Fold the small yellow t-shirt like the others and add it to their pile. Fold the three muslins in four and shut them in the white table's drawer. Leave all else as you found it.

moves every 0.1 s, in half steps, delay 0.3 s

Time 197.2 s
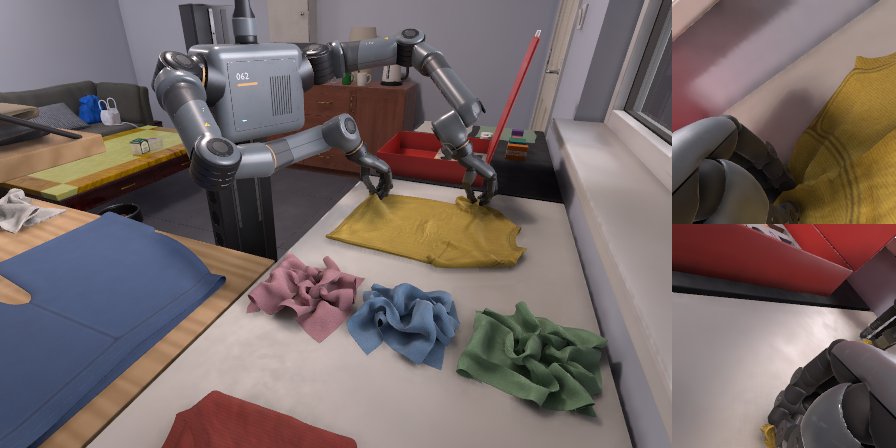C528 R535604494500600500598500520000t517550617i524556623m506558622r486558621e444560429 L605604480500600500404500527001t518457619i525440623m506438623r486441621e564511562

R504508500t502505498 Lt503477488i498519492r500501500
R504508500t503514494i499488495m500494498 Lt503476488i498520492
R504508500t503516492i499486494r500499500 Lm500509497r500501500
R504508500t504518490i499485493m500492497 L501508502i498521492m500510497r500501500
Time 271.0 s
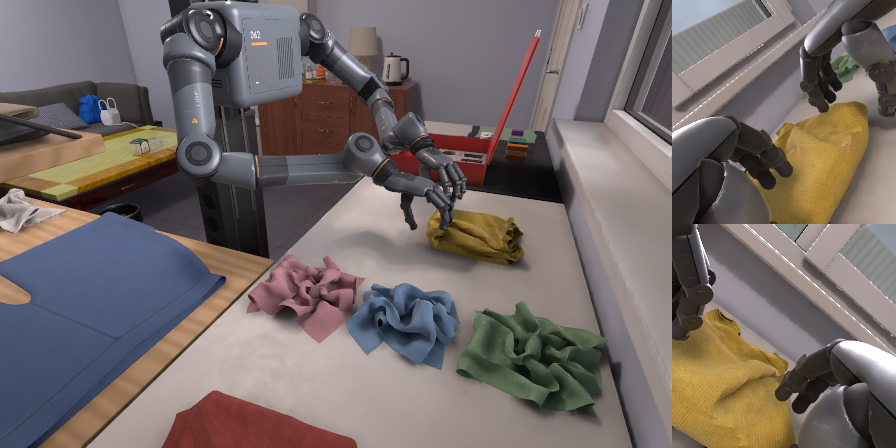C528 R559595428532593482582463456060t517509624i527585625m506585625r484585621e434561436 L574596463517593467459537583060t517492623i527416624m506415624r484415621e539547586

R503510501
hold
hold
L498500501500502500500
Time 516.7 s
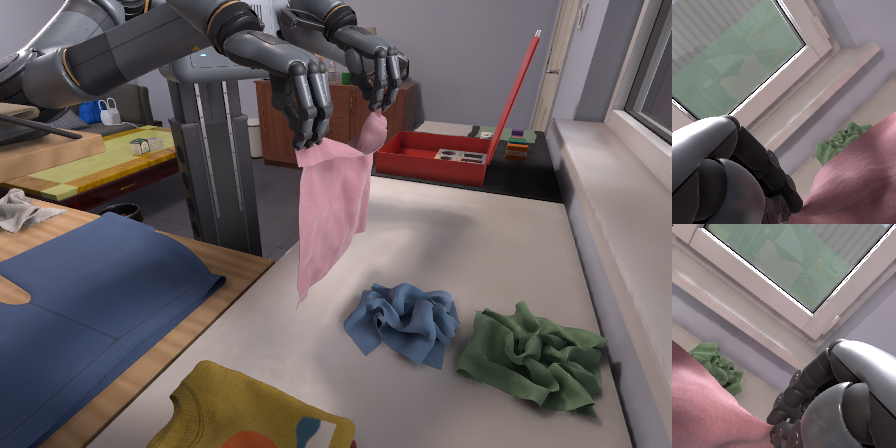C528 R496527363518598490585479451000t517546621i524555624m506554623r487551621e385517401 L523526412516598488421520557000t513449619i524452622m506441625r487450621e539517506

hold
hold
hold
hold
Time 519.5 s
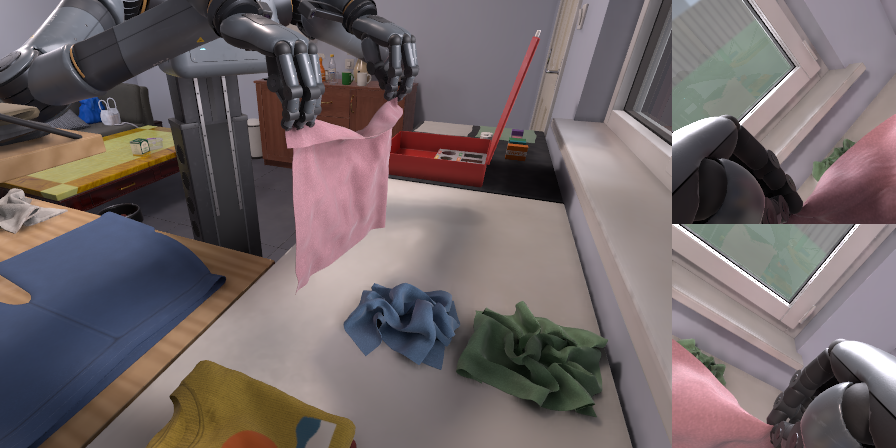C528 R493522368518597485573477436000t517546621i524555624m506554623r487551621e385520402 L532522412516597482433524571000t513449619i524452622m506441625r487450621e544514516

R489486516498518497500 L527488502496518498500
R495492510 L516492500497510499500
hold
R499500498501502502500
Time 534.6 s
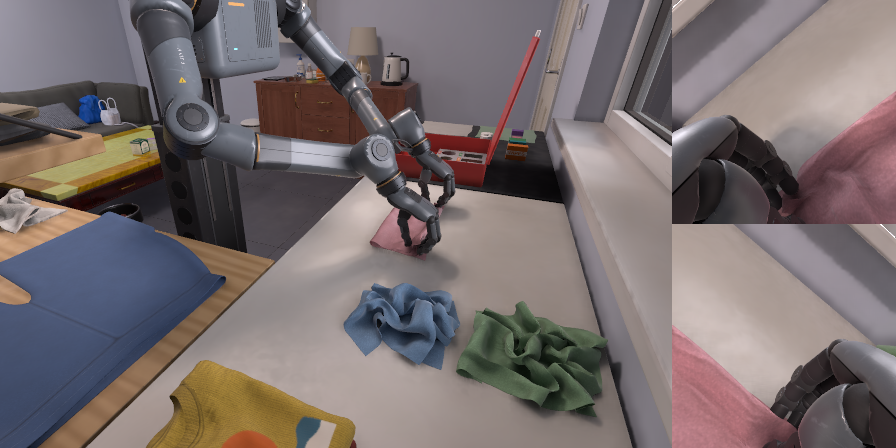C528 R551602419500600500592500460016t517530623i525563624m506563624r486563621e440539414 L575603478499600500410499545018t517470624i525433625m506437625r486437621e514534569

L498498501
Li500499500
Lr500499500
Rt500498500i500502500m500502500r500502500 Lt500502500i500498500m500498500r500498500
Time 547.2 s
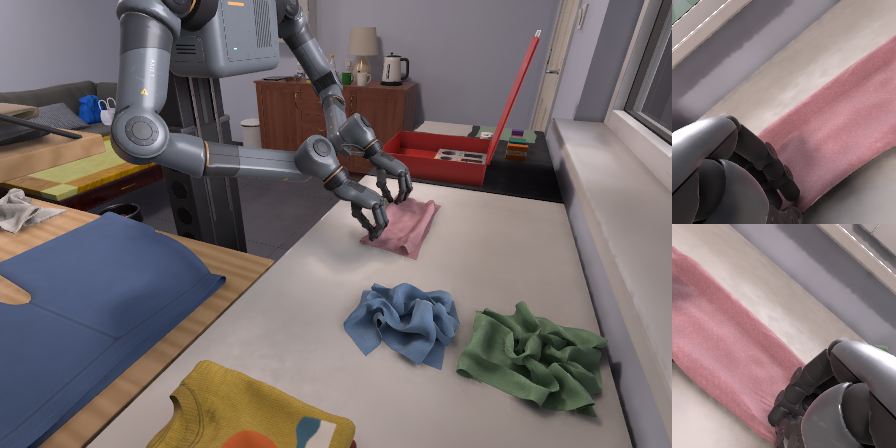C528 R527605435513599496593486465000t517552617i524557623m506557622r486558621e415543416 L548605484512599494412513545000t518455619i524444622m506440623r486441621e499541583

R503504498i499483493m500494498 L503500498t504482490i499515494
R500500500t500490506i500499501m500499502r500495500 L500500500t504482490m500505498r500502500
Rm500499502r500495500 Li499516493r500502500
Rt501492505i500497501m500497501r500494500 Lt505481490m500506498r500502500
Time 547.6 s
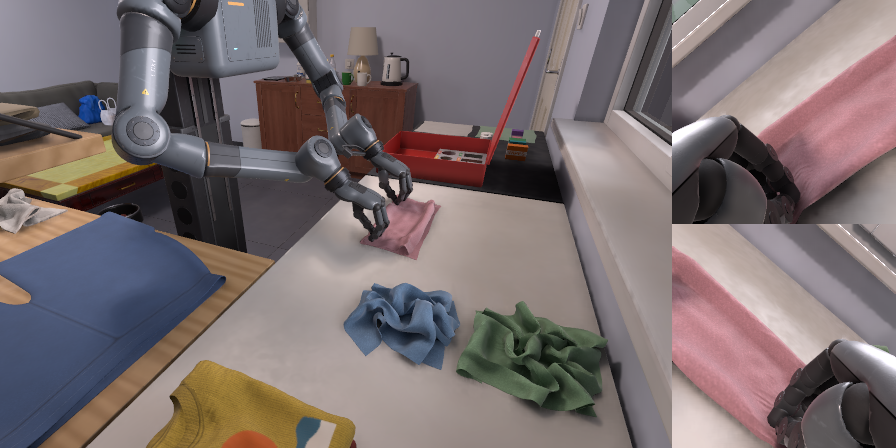C528 R528605435513599495593486465000t516552617i524556623m506556623r487555621e415543416 L549605483512599494412513545000t517450618i524444623m506444622r487443621e499541583

Rt500497503i500495500m500496501r500496500
Rt500499502i499494500m500495500 Li499517493
Rt500500501i499492499m500494500 Lt505481489m500506498r500501500
Ri499491498m500494499 Lt500513505i500496501m500496502
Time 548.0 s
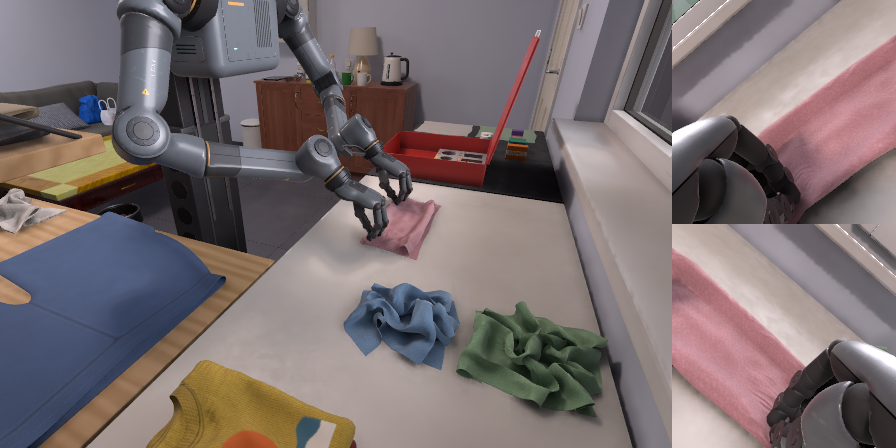C528 R528604435513599495593486465000t517546623i524557626m506554625r487549621e415543416 L548605483512599494412513545000t516449618i524444623m506445622r487445621e499541583

R497506499t501505498i499493497m500497498 Lt500508505i500501501m500501502r500505500
R497502499501500506500t501502499i500499499m500500498r500502500 Lr500505500
R499496498503500510500t501499499i500498499r500503500 Lm500503501r500506500
R501490497503500510500t500492500i500504499m500506500r499511501 Lt500500501i500505500m500505500
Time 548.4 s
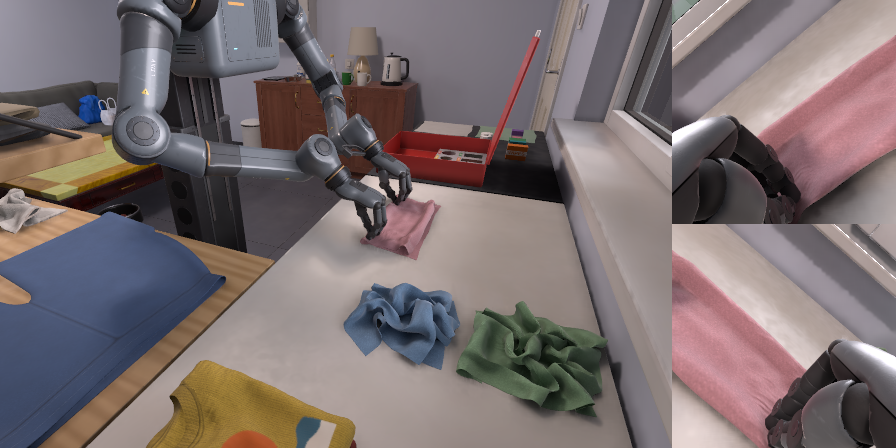C528 R528604435513599495593486465000t516545624i524554626m506550626r487548621e415543416 L548605483512599494412514545000t516455621i524442624m506444624r487447621e499541583

R502486496502500508500t500497500i500502500m500501500r500504500 Lt500499501m500505500
R503486498503500510500t500493500i501506499m500506500r499507500 Li499506500m500506500
R502488499503500510500t500498500i500502500m500502500r500501499 Lt501498500i499507498m500506499
R502492499t500493500i501506499m500507500r499507500 Lt501494498m500504498
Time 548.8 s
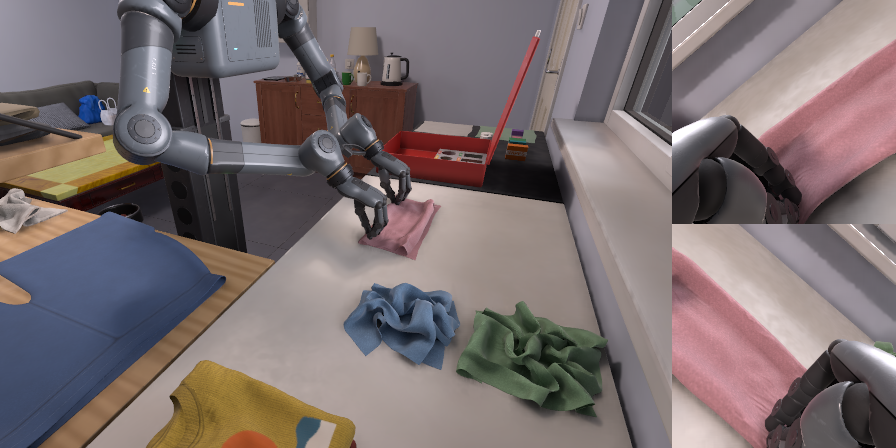C528 R527602435507600498593493465000t516539624i524555625m506555625r487556622e417542414 L549605483512599494412514545000t516456623i524445625m506447625r487453621e499541583

R502498499t500498500i500502500m500502500r500502500 Lt503479491i499514494m500508495
R503500498t500494500i501506500m500506500r499506500 Lt505467483i498521490m500511494
Rt500498500i500502500m500502500r500502500 Lt506464480i498523489m500511494
R503502498t500494500i501505500m500506500r499505500
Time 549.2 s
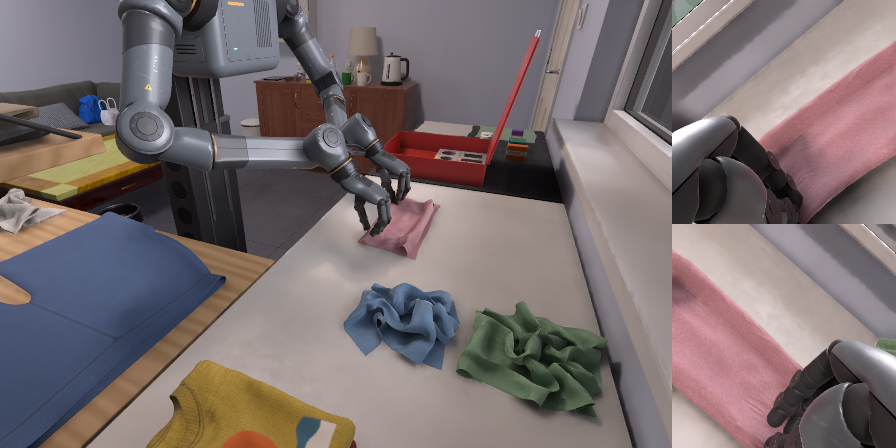C528 R527600435502600499594497465009t516534624i525560625m506560625r486560621e419541412 L549605483512599494412514545000t516455623i524447625m506450625r487453621e499541583

Rt500498500i500502500m500502500r500502500
R503500501t500495500i500505500m500505500r500505500
R504500500t500498500i500502500m500502500r500502500
R503500498t500495500i500505500m500505500r500505500
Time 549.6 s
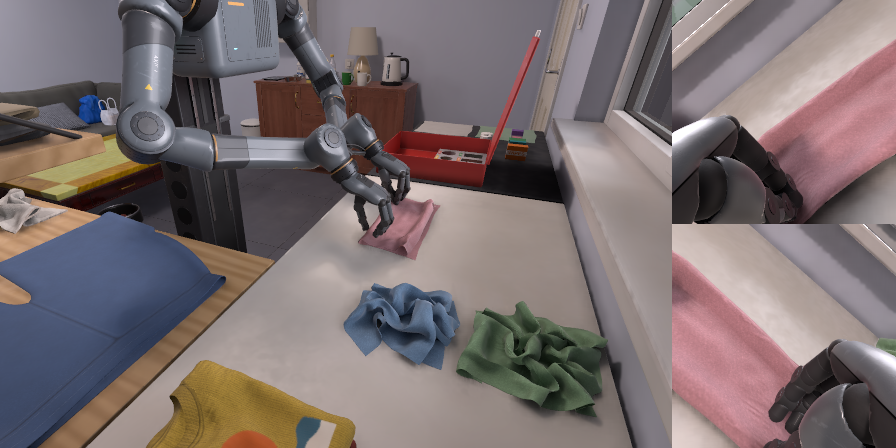C528 R528601434502600499594497465018t516529624i525564625m506564625r486564621e419541412 L549605483512599494412514545000t516452622i524447625m506450625r487453621e499541583

Rm500503500
R502504499
R502510499
R501512502
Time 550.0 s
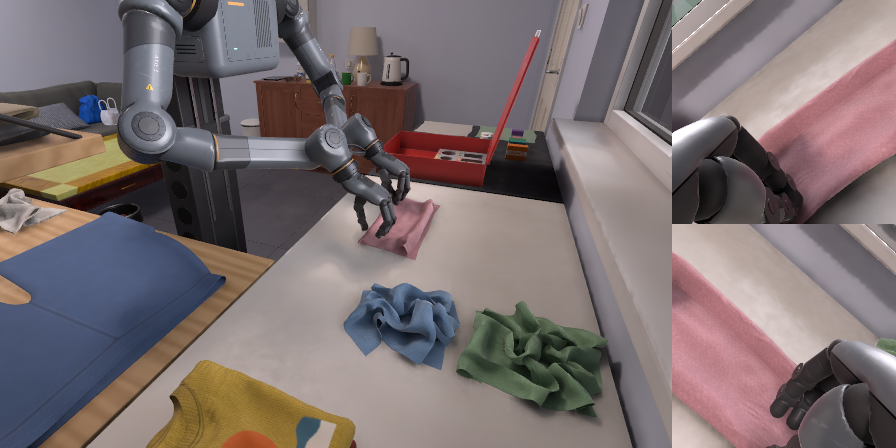C528 R528601434502600499594497465027t516525624i525569625m506569625r485569621e420541412 L549605483512599494412514545000t516452622i524447625m506450625r487453621e499541583

R500512500
R500506500
hold
hold
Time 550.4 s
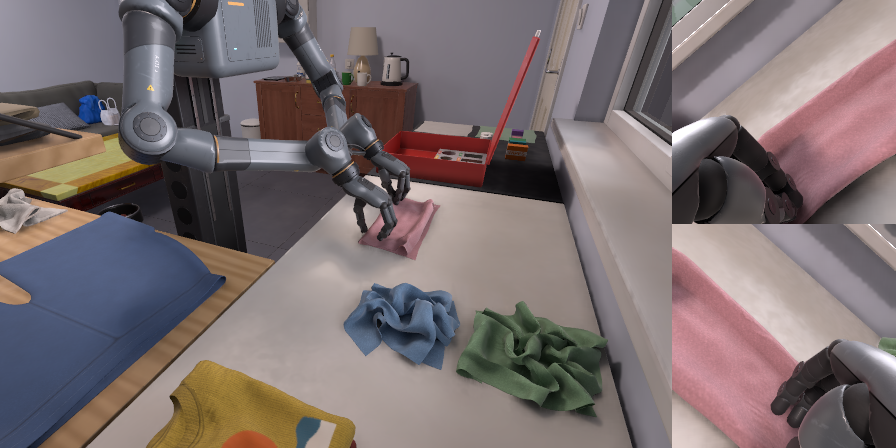C528 R529603434502600499594497465029t516524624i526570625m506569625r485570621e420542413 L549605483512599494412514545000t516452622i524447625m506450625r487453621e499541583

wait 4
R500502500
R500504500
R500504500
R500506500
R500506500
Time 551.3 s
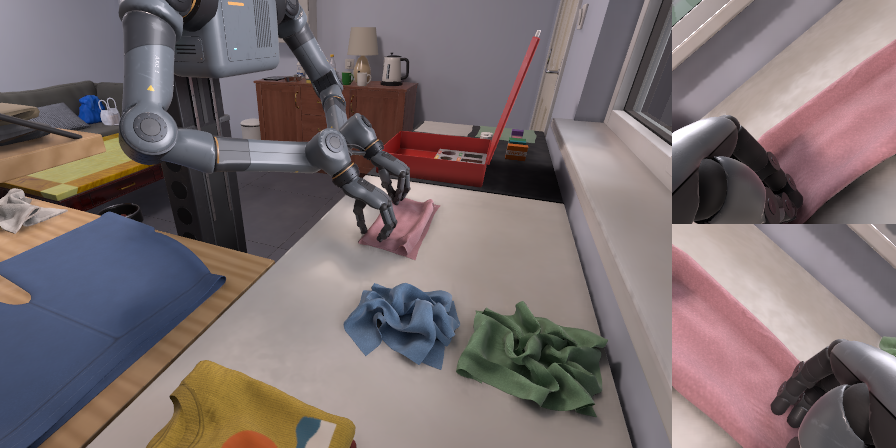C528 R529603434502600499594497465029t516524624i526570625m506569625r485570621e420542413 L549605483512599494412514545000t516452622i524447625m506450625r487453621e499541583

R502506499
R502508499
Rt501500500
hold
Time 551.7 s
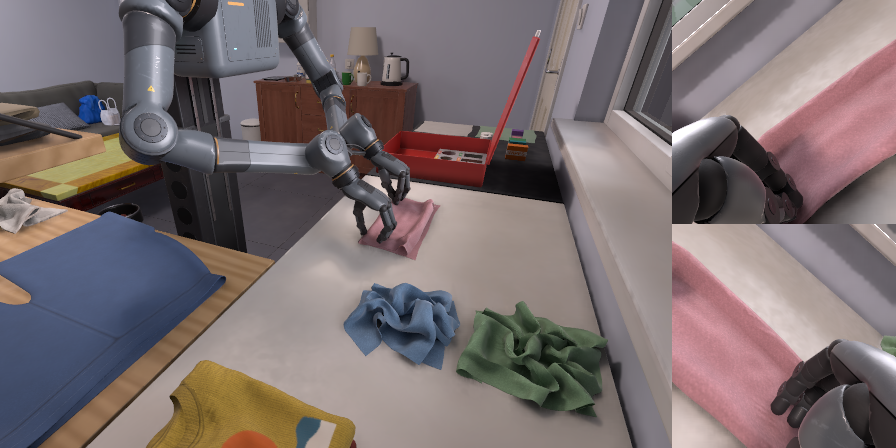C528 R529604434503600499594497465029t516524624i526570625m506569625r485570621e420542414 L548605483512599494412514545000t516452622i524447625m506450625r487453621e499541583

R500506500
Rt502500500
hold
Ri500499500r500498500
Rt501507499i500496499m500498499r501494500
R500508500t502515497i499492498m500496499
Rt503522494i499489497m500494498
R499506498t503522493i499489497m500494498r500498500
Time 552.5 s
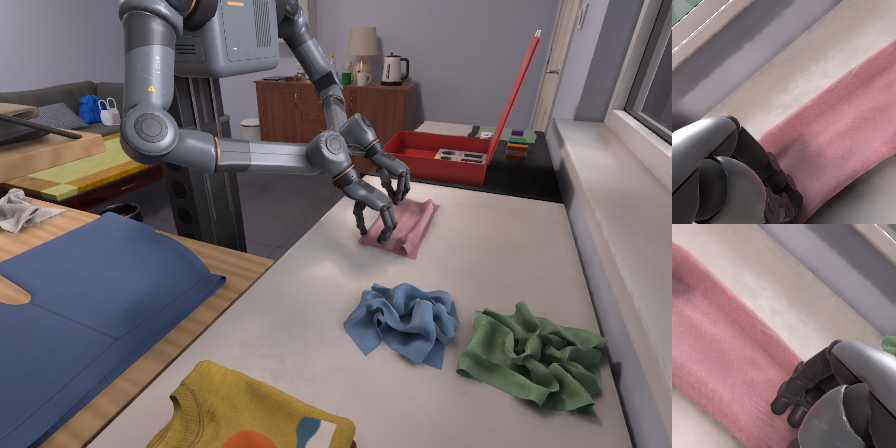C528 R529604434502600499594498465029t516524623i526569625m506569625r485569621e420542414 L548605483512599494412514545000t516452622i524447625m506449625r487453621e499541583

Rt502518493i499490497m500493498r500497500
Rt500506498i500495499m500496500r500497500
R500504500t500500501i500498500m500499501r500497500
R500506500t500497502r500496500
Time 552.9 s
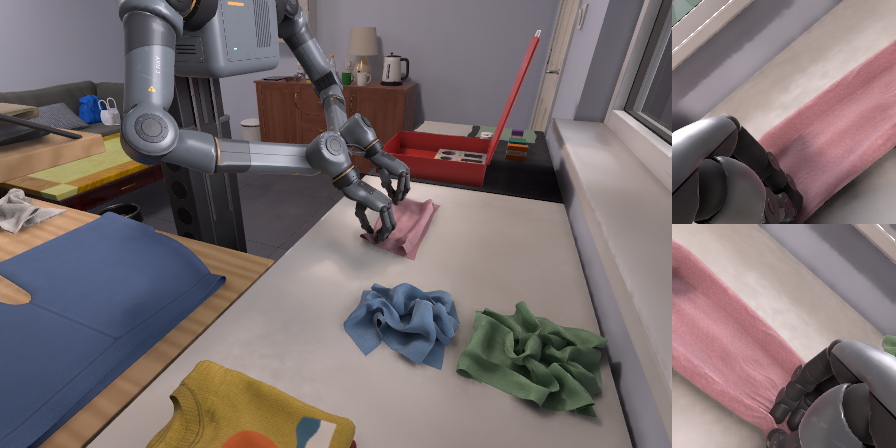C528 R529605434502600499594498465001t519544618i525558622m506563622r486564621e420542414 L549605483512599494412514545000t516452622i524447625m506450625r487453621e499541583

Rt499495503i500500501m500501501
Rt499494502i500501501r500497500
Rt499494502
Ri500502501m500501501r500498500
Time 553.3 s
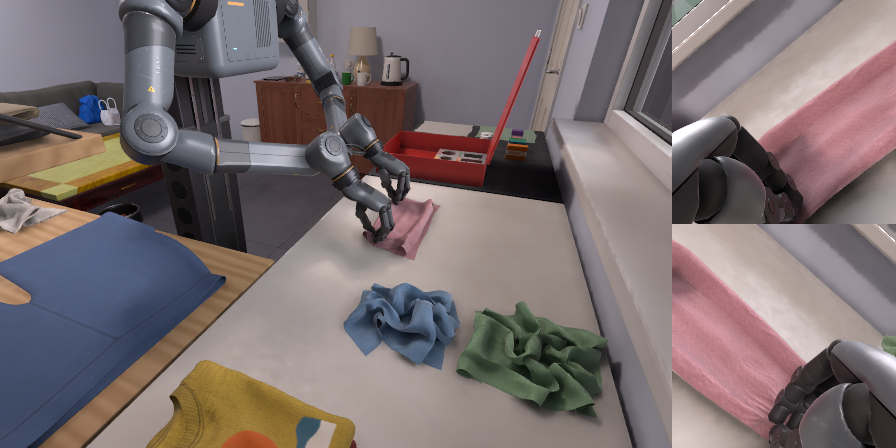C528 R529605434503600499594497465000t518542620i525558622m506560622r486560621e420542414 L548605483512599494412514545000t516452622i524447625m506449625r487453621e499541583

Rt500495502i500503502r500501500
Rt500492502i500505501m500503501r500505500
Rt499491502i501507501m500504501r499508500
Rt499491502i501507501m500504501
Rt499490502i501506501m500504501
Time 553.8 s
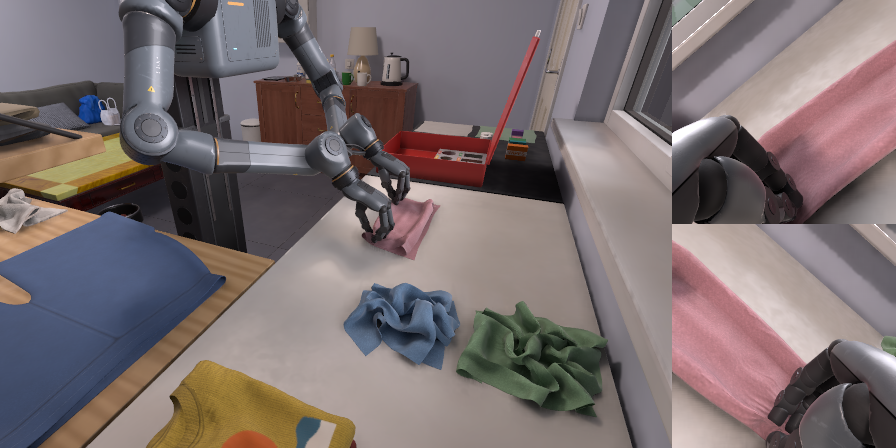C528 R529604434503600499594497465005t518537622i525558623m506561623r486559621e420542414 L548605483512599494412514545000t516452622i524447625m506449625r487453621e499541583

R497508499t499493502i500502501m500501501r500499500
Rm500500501
R497508499t499497502i500499501m500499501r500497500
Rt500500501i500499500m500499500r500495500
R496508500t501509498i500494498m500497499
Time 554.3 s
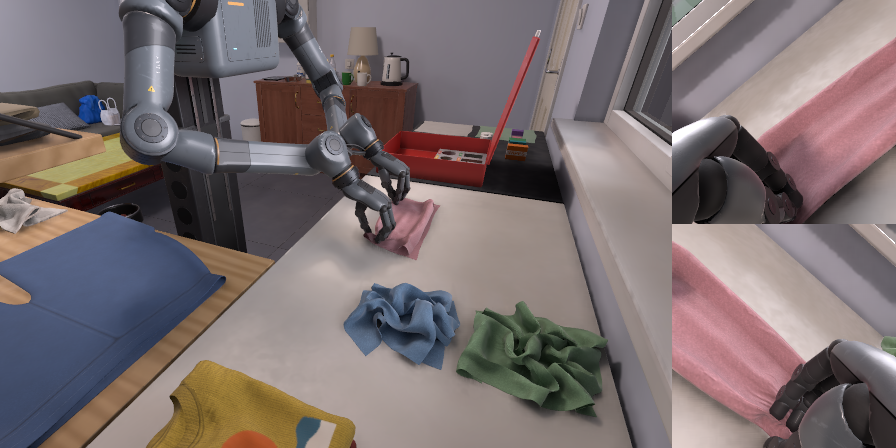C528 R529604434503600499594497465014t517534623i525564625m506564624r486564621e420542414 L548605483512599494412514545000t516452622i524447625m506449625r487453621e499541583

Rt500498501i500498500m500498500r500500499
R499506498t500498500i500498500m500498500r500501500
Rt499500500i500501500m500500501r500498500
Rt500507498i500497499m500498499r500496500
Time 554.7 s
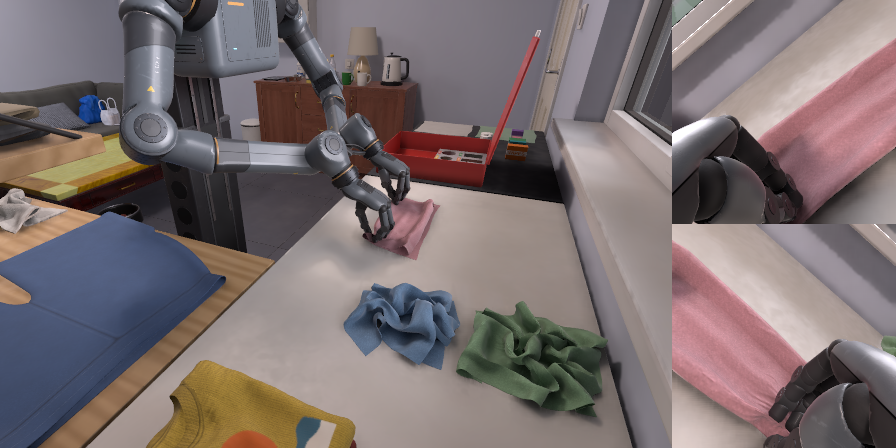C528 R528604434503600499594497465008t517537623i525560624m506562624r486559621e420542414 L548605483512599494412514545000t516452622i524447625m506449625r487453621e499541583

Rt501517494i499492497m500496498
Rt503526488i499486495m500493497
R498506501t503521490m500494498
Rt503518492
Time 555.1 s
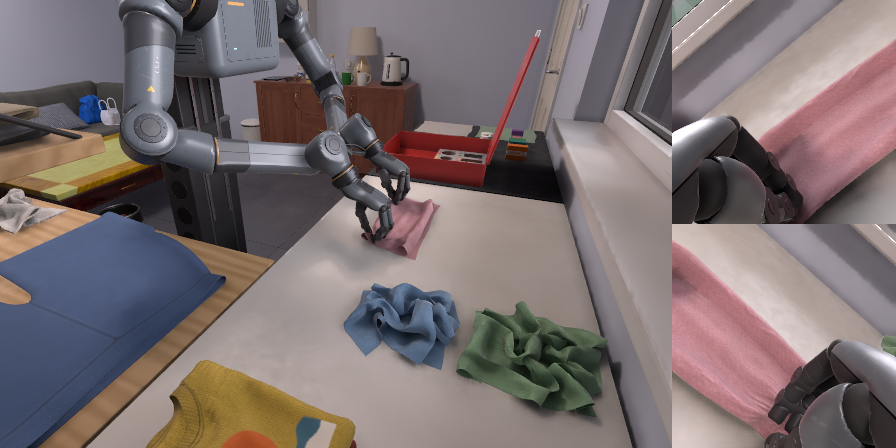C528 R528604434503600499594497465000t517542621i524558623m506559623r487557621e420542414 L548605483512599494412514545000t516452622i524447625m506449625r487453621e499541583

Rt503517492r500499500
Rt503520491i499486495m500495499
Rt503520490r500498500
Rt504523488i499484494m500493498
Rt505526486i499482492m500492497
Rr500499500
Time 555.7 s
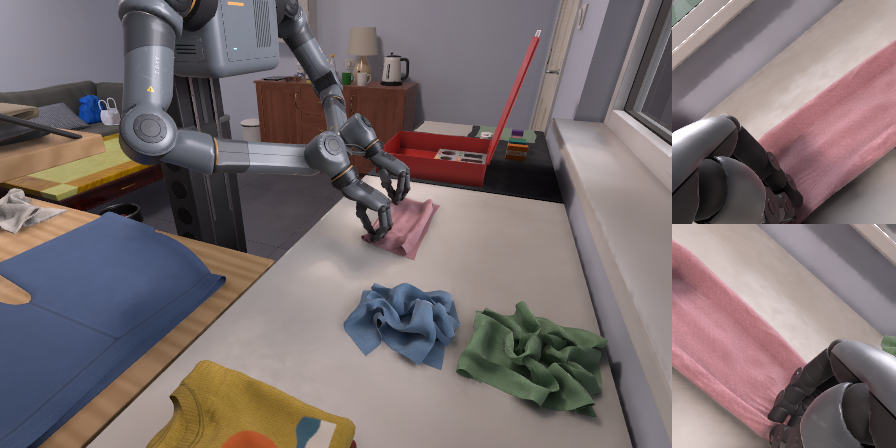C528 R528604434503600499594497465000t517545621i524558624m506557623r487555621e420542414 L548605483512599494412514545000t516452622i524447625m506449625r487453621e499541583

Rt505527485i498481492
Rr500499500
Rm500491496
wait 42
L503500501503500505500t506470483i498522489m500511494r500499500
L503494501505500509500t504481491i499516493m500507496r500498500
L504490500503500510500t502502499i500499499m500496499r499492500
L503488501503500510500t501506501i500501499m500499499r500495500
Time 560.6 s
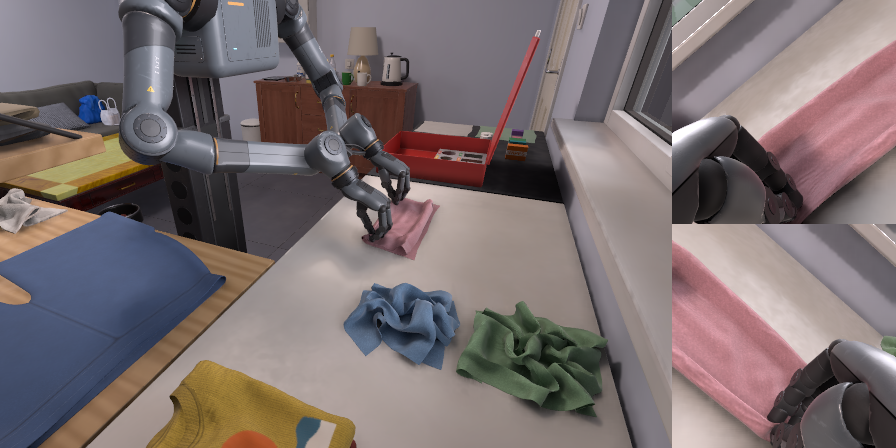C528 R528604434503600499594497465000t516545621i524558624m506557623r487554621e420542414 L548605483511599495412512545000t516452622i524447625m506449625r487453621e500540583

L502486499505500509500t501511501i501495500m500494500r499492500
L502488499504500507500t500507501i500500499m500498500r500497500
L504494500503500505500t500509500i501495499m500493500r499493500
L504498500t500503500i500499500m500498500r500498500
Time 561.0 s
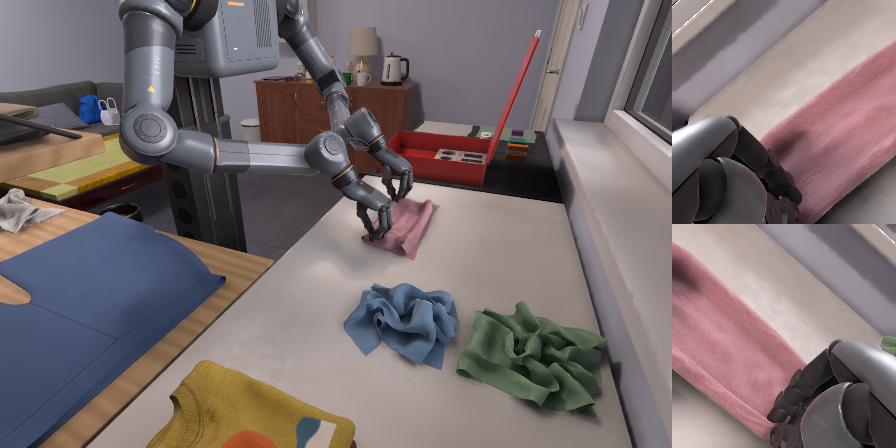C528 R528604434503600499594497465000t516545621i524557624m506557623r487554621e420542414 L549602484504600498411505545000t517458623i524445625m506446624r487446621e502539582

L505500497t500507500i501493500m500493500r499493500
Lt500503500i500497500m500497500r500497500
L503500498t500507500i501493500m500493500r499494500
L504500500t500503500i500498500m500498500r500498500
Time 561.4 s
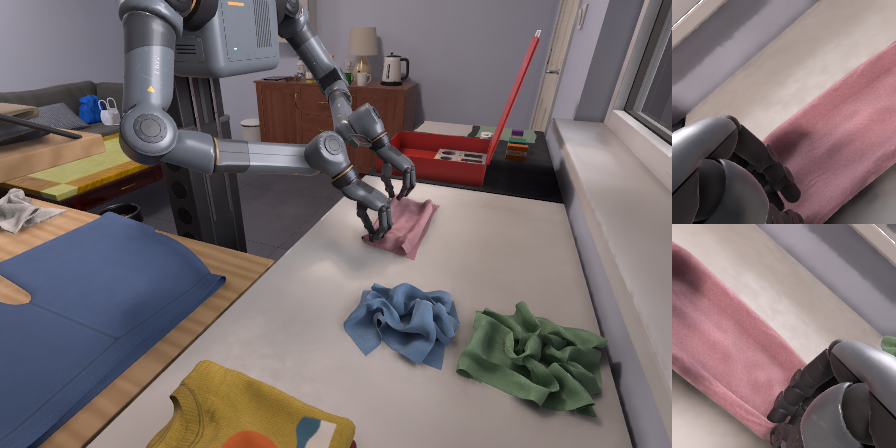C528 R528604434503600499594497465000t516545621i524557624m506557623r487554621e420542414 L550601484502600499411502545008t517466623i525441625m506441624r486440621e504538582

L506500499t500506500i500495500m500495500r500495500
L506502499t500502500i500498500m500498500r500498500
L504502500t500505500i500495500m500495500r500495500
L504502500
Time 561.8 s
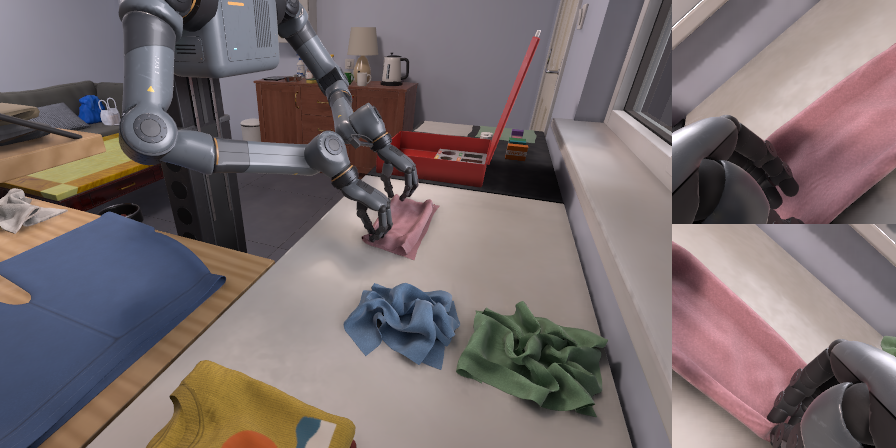C528 R528604434503600499594497465000t516545621i524557624m506557623r487554621e420542414 L550601483502600499411502545019t517471623i525436624m506435624r486435621e504538581

L503504501
L502510499
L500512500
L500510500
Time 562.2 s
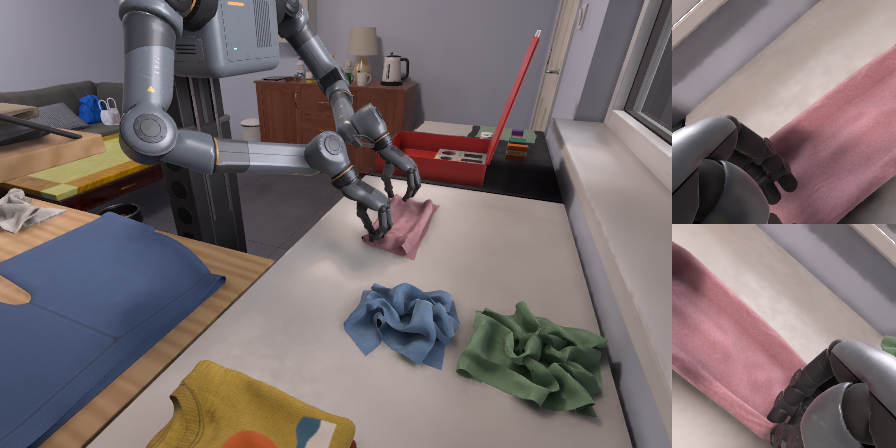C528 R528604434503600499594497465000t516545621i524557624m506557623r487554621e420542414 L551601483502600499411502545028t516476623i526431624m506431624r485430621e504538581

L500508500
hold
hold
hold
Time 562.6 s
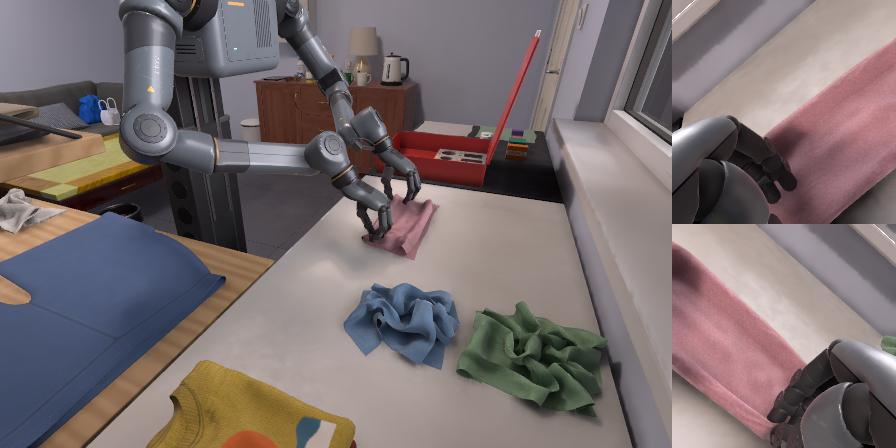C528 R528604434503600499594497465000t516545621i524557624m506557623r487554621e420542414 L551604483502600499411502545029t516476623i526431624m506431624r485430621e504539580

hold
hold
L502500499
hold
hold
L502502499
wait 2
L500502500
L500504500
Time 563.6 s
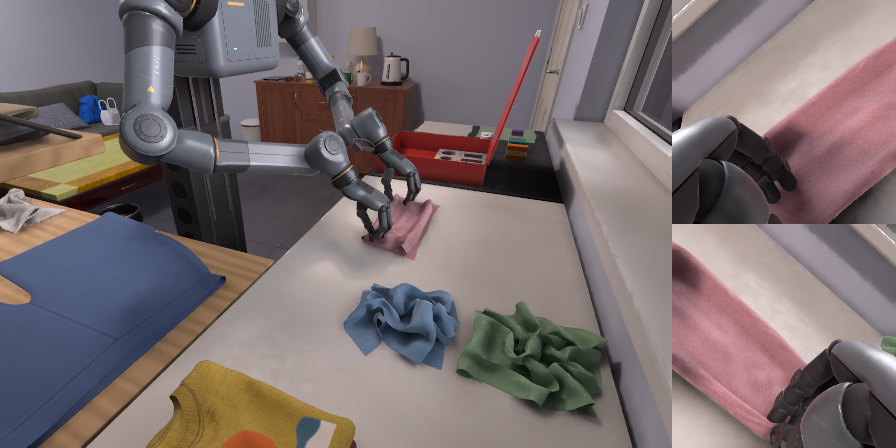C528 R528604434503600499594497465000t516545621i524557624m506557623r487554621e420542414 L551604483502600499411502545029t516476623i526431624m506431624r485430621e504539580

L500506500
L502508499
L502508499
L500508500
hold
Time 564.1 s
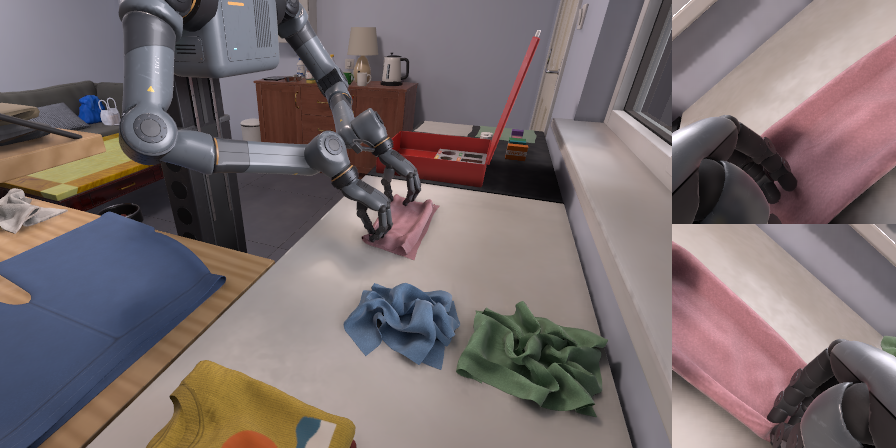C528 R528604434503600499594497465000t516545621i524557624m506557623r487554621e420542414 L551605483502600499411502545029t516476623i526431624m506431624r485430621e503539580

Lt501499500
hold
L500506500
Lt502499501
Lt501498500i500501500m500501500r500502500
Lt502491498i500504499m500502499r501506500
Lt502482495i499510498m500505499
Lt502478493i499512497m500506498
L500506500t501486496i499508498m500505499r500502500
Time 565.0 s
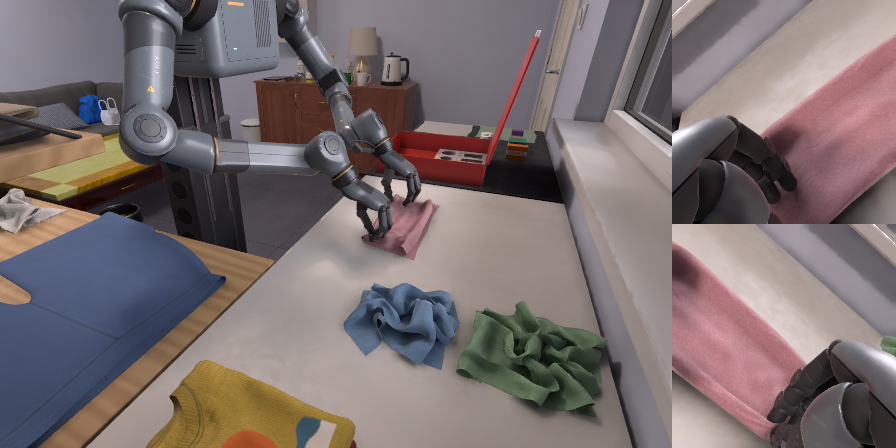C528 R528604434503600499594497465000t516545621i524557624m506557623r487554621e420542414 L551605483502600499411502545028t516476623i526431624m506431624r485431621e504539580

Lt500497500i500502500r500503500
L500504500t500505503i500498501m500501501r500503500
L500506500t500507503r500503500
Lt500506502i500498501m500500501r500503500
